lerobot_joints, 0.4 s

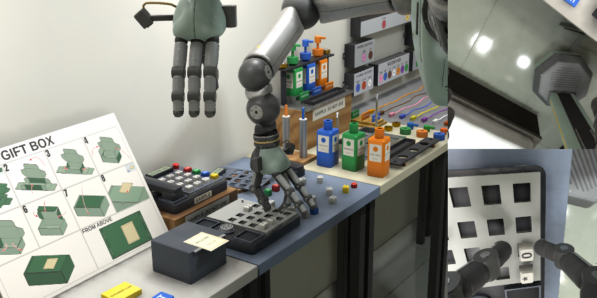R joints 79 30 -109 102 -67 -8 7, 431 -117 68, -10 5 -99, -89 44 11, 20, tips 0 -19 145, 23 91 138, 0 19 147, -23 95 136. L joints -18 138 21 102 -73 43 -145, 480 413 471, 0 0 -100, 0 -100 0, 126, tips 0 76 145, 23 -74 147, 0 -74 147, -23 -74 147. Torso joints 821. Base. Camera 262 1490 743, 16 -94 -31, -99 -16 -3
{"right_j1.pos": 79.1, "right_j2.pos": 29.6, "right_j3.pos": -108.8, "right_j4.pos": 101.9, "right_j5.pos": -67.2, "right_j6.pos": -8.3, "right_j7.pos": 7.2, "right_grip.pos": 16, "right_thumb_x.pos": 0.0, "right_thumb_y.pos": -19.3, "right_thumb_z.pos": 144.9, "right_index_x.pos": 23.0, "right_index_y.pos": 91.3, "right_index_z.pos": 138.4, "right_middle_x.pos": 0.0, "right_middle_y.pos": 18.7, "right_middle_z.pos": 146.6, "right_ring_x.pos": -23.0, "right_ring_y.pos": 94.6, "right_ring_z.pos": 135.9, "left_j1.pos": -18.0, "left_j2.pos": 138.2, "left_j3.pos": 20.7, "left_j4.pos": 101.8, "left_j5.pos": -73.4, "left_j6.pos": 42.9, "left_j7.pos": -144.7, "left_grip.pos": 100, "left_thumb_x.pos": 0.0, "left_thumb_y.pos": 75.7, "left_thumb_z.pos": 144.9, "left_index_x.pos": 23.0, "left_index_y.pos": -74.1, "left_index_z.pos": 146.5, "left_middle_x.pos": 0.0, "left_middle_y.pos": -74.1, "left_middle_z.pos": 146.5, "left_ring_x.pos": -23.0, "left_ring_y.pos": -74.1, "left_ring_z.pos": 146.5, "t1.pos": 820.9, "forward.pos": 0.0, "left.pos": 0.0, "turn_left.pos": 0.0}

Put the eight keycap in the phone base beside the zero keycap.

{"right_j1.pos": 79.6, "right_j2.pos": 42.2, "right_j3.pos": -111.9, "right_j4.pos": 106.8, "right_j5.pos": -65.5, "right_j6.pos": -8.1, "right_j7.pos": -10.2, "right_grip.pos": 20, "right_thumb_x.pos": 0.0, "right_thumb_y.pos": -22.2, "right_thumb_z.pos": 144.9, "right_index_x.pos": 23.0, "right_index_y.pos": 101.5, "right_index_z.pos": 129.8, "right_middle_x.pos": 0.0, "right_middle_y.pos": 20.3, "right_middle_z.pos": 146.6, "right_ring_x.pos": -23.0, "right_ring_y.pos": 101.6, "right_ring_z.pos": 129.9, "left_j1.pos": -18.0, "left_j2.pos": 138.2, "left_j3.pos": 20.7, "left_j4.pos": 101.7, "left_j5.pos": -73.4, "left_j6.pos": 42.9, "left_j7.pos": -144.8, "left_grip.pos": 100, "left_thumb_x.pos": 0.0, "left_thumb_y.pos": 75.7, "left_thumb_z.pos": 144.9, "left_index_x.pos": 23.0, "left_index_y.pos": -74.1, "left_index_z.pos": 146.5, "left_middle_x.pos": 0.0, "left_middle_y.pos": -74.1, "left_middle_z.pos": 146.5, "left_ring_x.pos": -23.0, "left_ring_y.pos": -74.1, "left_ring_z.pos": 146.5, "t1.pos": 820.9, "forward.pos": 0.0, "left.pos": 0.1, "turn_left.pos": 0.0}
